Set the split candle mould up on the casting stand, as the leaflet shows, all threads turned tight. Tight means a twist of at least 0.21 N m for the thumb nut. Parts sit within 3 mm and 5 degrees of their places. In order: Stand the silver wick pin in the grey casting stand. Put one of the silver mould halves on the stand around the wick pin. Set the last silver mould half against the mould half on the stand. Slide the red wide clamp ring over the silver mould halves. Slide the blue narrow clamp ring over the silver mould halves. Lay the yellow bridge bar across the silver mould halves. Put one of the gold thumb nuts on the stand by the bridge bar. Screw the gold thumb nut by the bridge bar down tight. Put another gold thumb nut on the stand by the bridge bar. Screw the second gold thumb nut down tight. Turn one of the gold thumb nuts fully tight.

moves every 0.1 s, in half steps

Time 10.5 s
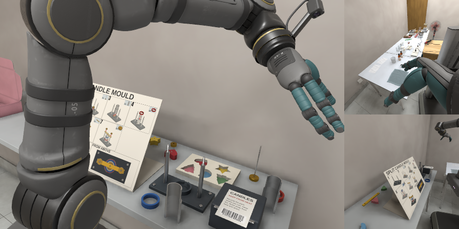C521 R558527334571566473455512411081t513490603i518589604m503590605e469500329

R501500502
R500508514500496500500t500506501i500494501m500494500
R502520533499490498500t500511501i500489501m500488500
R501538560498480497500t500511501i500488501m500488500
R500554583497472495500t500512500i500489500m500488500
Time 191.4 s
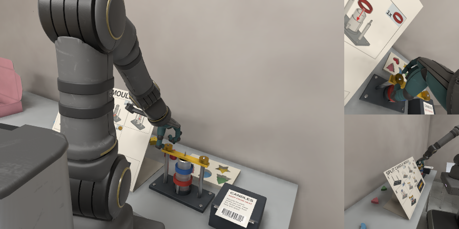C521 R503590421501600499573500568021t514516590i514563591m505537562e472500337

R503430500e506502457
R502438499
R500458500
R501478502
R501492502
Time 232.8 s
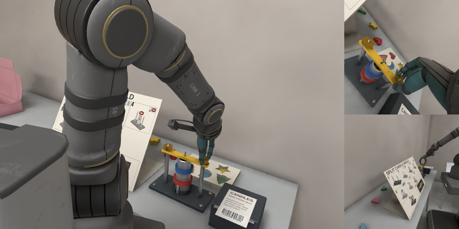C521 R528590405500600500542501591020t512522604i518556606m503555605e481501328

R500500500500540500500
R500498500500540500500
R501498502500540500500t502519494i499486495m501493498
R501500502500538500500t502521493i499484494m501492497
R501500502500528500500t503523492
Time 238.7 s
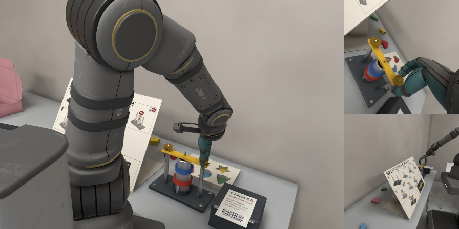C521 R528590405500600500521500598036t512515604i518563606m504564606e484502328

hold
hold
R501500502500498500500
hold
hold
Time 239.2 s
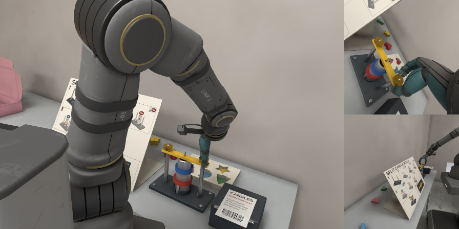C521 R529591405500600500513500599036t512515604i518563606m504564606e486502327

hold
Rt500503500i500497500m499497500
Rt500505500i500494500m499494500
hold
Rt500504500i500494500m500494500
Rt500504500i500494500m500494500
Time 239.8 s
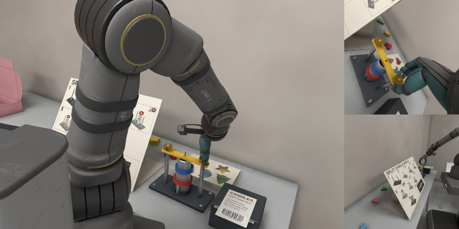C521 R529591405500600500513500599026t512519604i518558606m503558606e486502327

Ri500498500m500494500
Rt500499500i500500499m500494499
Rt501506499i500494498m500498499
Rt502517495i499486496m501495497
Rt503526491i499481494m501492496
Rt502523492i499484494
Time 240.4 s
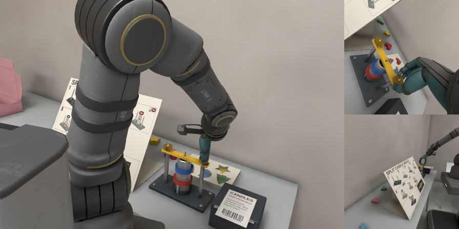C521 R528591405500600500513500599020t512522604i518555605m503554605e486502327

Rt502523492i499483494
hold
Rt503524492
Rt503524491i499483494m500491496
Rt503525491i499482494
R503500500498502501500t503526490i499482493
R503498500498514501500i499481493
R503498500500526500500t503526490
R500500500500536500500t503527489m501491496
R501500502500538500500t504527489
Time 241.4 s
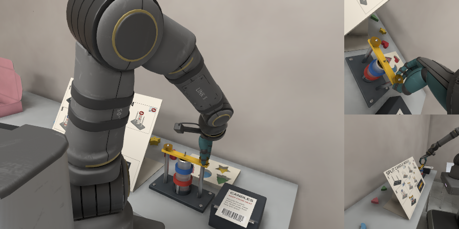C521 R529591405500600500525500597019t511522604i520554605m503554605e483502328

R501500502500528500500m501490496
hold
hold
Rt507527489i496481492
hold
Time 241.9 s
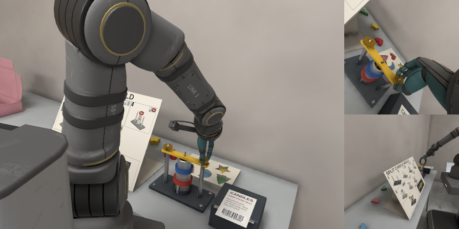C521 R528591405500600500537500593019t511522604i520554605m503554605e480501329

R503500500500502500500
R502498499499514498500
R502498499499528498500
R502498499500536500500
R502498499500538500500
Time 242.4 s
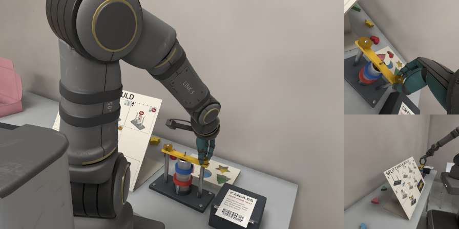C521 R528591405500600500548500588020t513522604i517555605m503554605e477500331

R502498499500528500500
hold
hold
hold
hold
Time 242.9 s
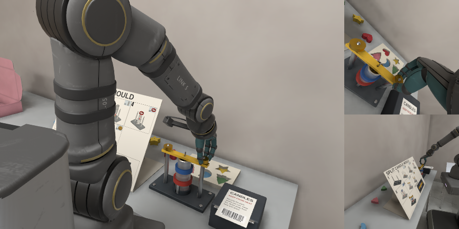C521 R529591405500600500558500581020t513522604i516555605m503554605e474500332

R500500500500514500500
R500500500500528500500
R502500499500538500500
R502498499500538500500
R502498499500528500500
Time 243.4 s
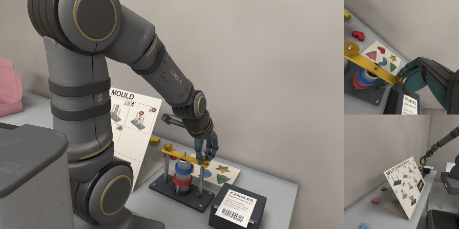C521 R529591405501600500572500570020t511522604i516555605m503554605e469500335

hold
hold
hold
hold
R500498500498514501500
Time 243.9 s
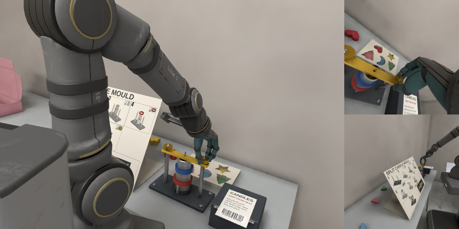C521 R529591405501600500576500565020t511522604i516555605m503554605e468500336

R500498500500528503500
R500498500500540500500
R502498499500540500500
R502498499500528500500
R502498499500516500500
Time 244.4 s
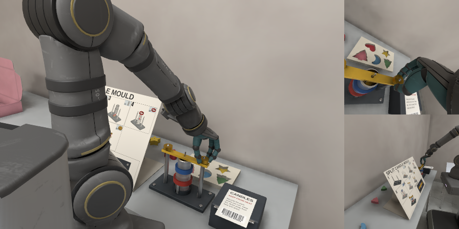C521 R529591405500600500588500547020t509522604i516555605m503555605e467500339

Rt510527489
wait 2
Rt508521493i500485495m500492497
Rt503508499i500495499m500497499
Rt500499500i500501500m500501500
Rt500499500m500502500
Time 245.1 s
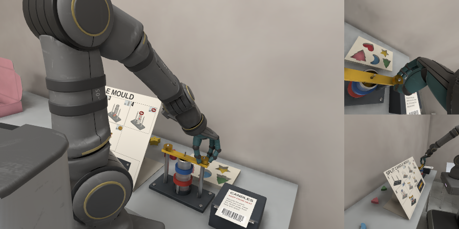C521 R529590405500600500590500545022t509521604i517556606m503555606e467500339

Rt500499500i499502500m500502500
Rt500498500i499502500m500502500
Rt501495500i500505500m500505500
Rt502494500i501507499m500507500
Rt503496500i501505499
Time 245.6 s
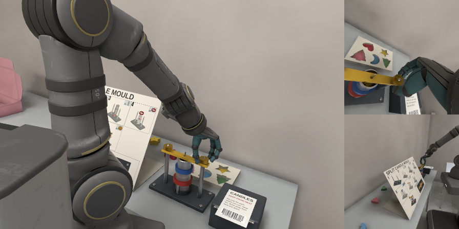C521 R529590405500600500590500544034t510515604i517562605m503562606e466500339

hold
Rt502500500
hold
Ri500500501
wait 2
R501500502500492500500
R500500500500482500500
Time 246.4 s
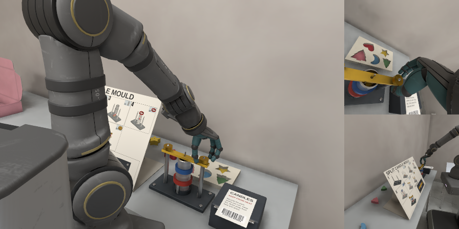C521 R529590405500600500589500546037t512515604i517564606m503564606e466500339

R500500500501470502500
R500500500501462502500
R501500502500458500500
R501500502500456500500
R503500500500456500500
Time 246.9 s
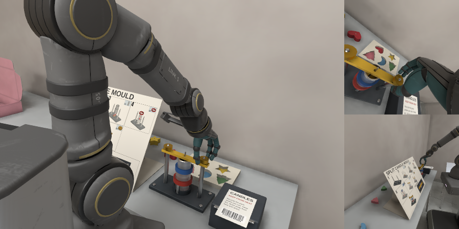C521 R528590405500600500572500569037t512515604i517564606m503564606e469500336

R503500500500454500500
R503500500500454500500
R501500502500454500500
R501502502500454500500
R501502502500456500500
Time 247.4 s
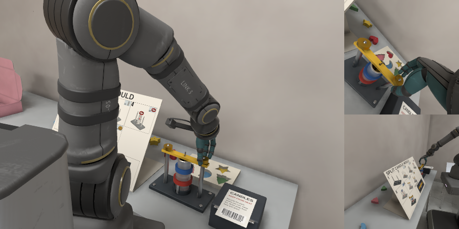C521 R528590405500600500545500589037t512515604i517564606m503564606e476500331

R503500500500464500500
R502500499500474500500
R502500499499484498500
R500500500
hold
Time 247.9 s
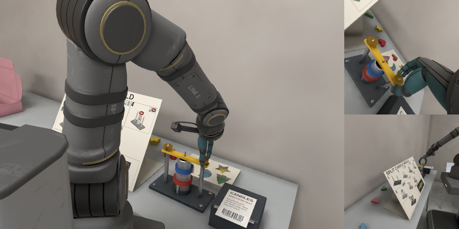C521 R528590405500600500530500595037t512515604i517564606m503564606e480501330

hold
hold
Rt501505501i501494500m500494500
hold
Ri500493499m500494499
Rt500505500i500493500m500494500
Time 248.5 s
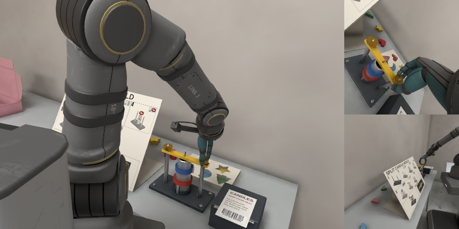C521 R528590405500600500530500595026t513519605i518558605m503558605e480501330

Rt500506500i500494500m500494500
Rt500503500i500500499m500495500
Rt500506498i499495498m500498499
Rt501517494i499487496m501495497
Rt502523492i499483495m501493497
hold
Rt502521493i499485495
Rm500493497
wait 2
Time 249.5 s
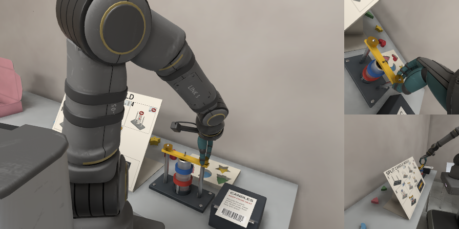C521 R528591405500600500530500595020t513522604i518555605m503555605e480501330

R503500500500514500500
R503500500500528500500
R503500500500538500500
R503500500500538500500t504524492i499483494m501492497
R503500500500528500500t506526490i499482493m501491496
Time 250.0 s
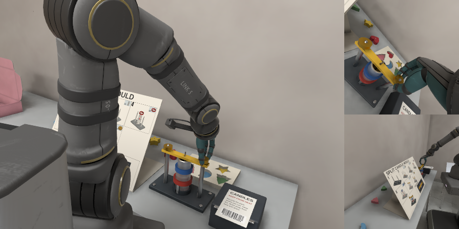C521 R528591405500600500549500587020t510522604i519555605m504555605e476500331

Rt507529488i498480492m500489495
hold
Rm500489496
Rt509529488
R504500499500504500500
R504500499500514500500
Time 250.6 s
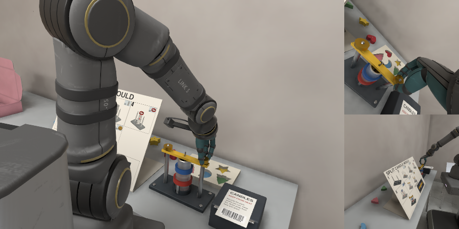C521 R528591405500600500553500585020t509522604i517554605m504555605e475500332

R504500499500528500500
R503500498500538500500t510530488
R503500498500540500500
R503500498500528500500
R502500499500516500500t512530488i500481493
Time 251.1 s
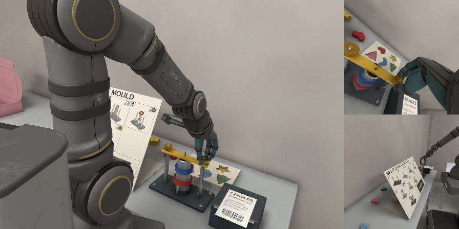C521 R529591405500600500570500571020t508522604i517555605m503554605e470500335

hold
hold
hold
R502500499498514501500t514530488
R500500500498528501500
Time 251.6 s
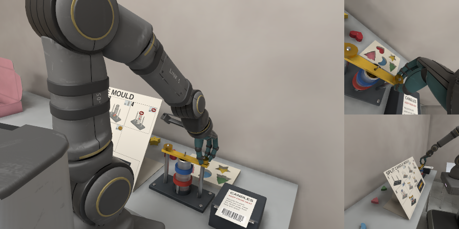C521 R529591405500600500574500568019t508523604i518555605m503554605e469500336

R500500500500538500500
R500500500500540500500
R502500499500530500500
R503500498t505528488i499481492m500489495
Rt496519491i499482492m501487494
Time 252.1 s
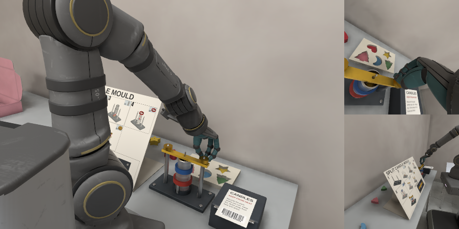C521 R529591406500600500586500551000t525543597i517550604m503553604e466500339

Rt492508496i500485494m501491497
Rt492502499m501493497
Rt494501500
R497498490t493494503i499493497m500498498
Rt492479508i499504500m500506500
Rt492472508i500513501m500511501
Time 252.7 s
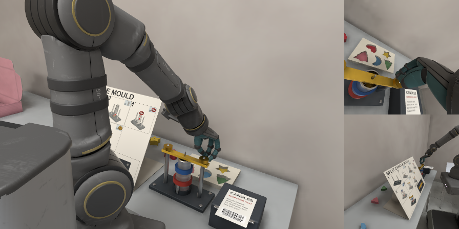C521 R529591406500600500586500550000t525546596i519550604m503553604e466500340

Rt491469508i500515501m500511501
Rt489464508i499512501m500507501
Rt487462506i499505500
Rt485463503i499501500
Rt488486500i500499500
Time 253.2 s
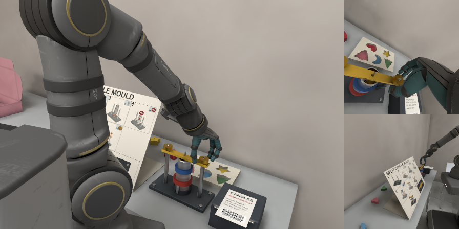C521 R528591405500600500586500550045t514506604i518564605m503564605e466500339

Rt497506500
Rt502513501
Rt504511501
hold
Rt501503500
